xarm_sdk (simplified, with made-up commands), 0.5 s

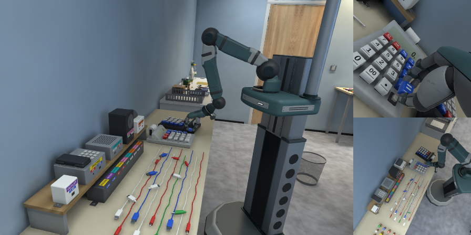R 372 -217 875, 12 -19 -97, 85 -49 20, 19, tips 15 30 124, 24 63 126, 6 65 125. Base. Camera 846 963 1373, -29 -90 -32, -96 29 5
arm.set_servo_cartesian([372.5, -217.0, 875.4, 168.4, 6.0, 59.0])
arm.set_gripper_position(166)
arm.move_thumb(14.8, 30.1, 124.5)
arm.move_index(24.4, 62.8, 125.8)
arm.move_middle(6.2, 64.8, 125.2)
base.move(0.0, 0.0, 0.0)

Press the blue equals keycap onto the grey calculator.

arm.set_servo_cartesian([368.4, -220.2, 864.2, 168.6, 5.9, 58.0])
arm.set_gripper_position(32)
arm.move_thumb(16.6, 40.4, 122.3)
arm.move_index(23.4, 56.5, 124.1)
arm.move_middle(6.0, 60.4, 123.7)
base.move(0.1, 0.0, 0.0)
